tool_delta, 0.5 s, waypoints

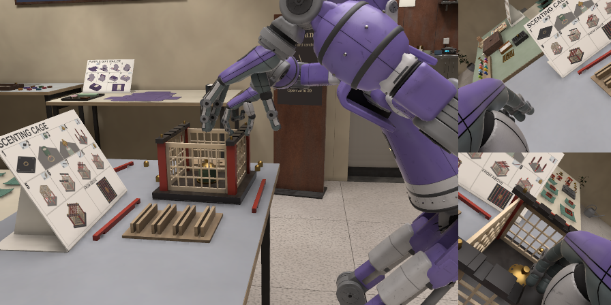R 24 292 1378, -1 100 2, -98 -2 20, 33, tips 15 23 124, 24 71 125, 6 72 126, -10 40 63. L 20 155 800, 0 100 0, 99 0 -16, 96, tips 15 12 123, 21 -106 124, 4 -106 125, -13 -107 122. Base. Camera 481, -1 25 97, 100 2 0

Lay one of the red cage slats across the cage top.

R500500490500500500502t500499500i500500500m500501500r500500503
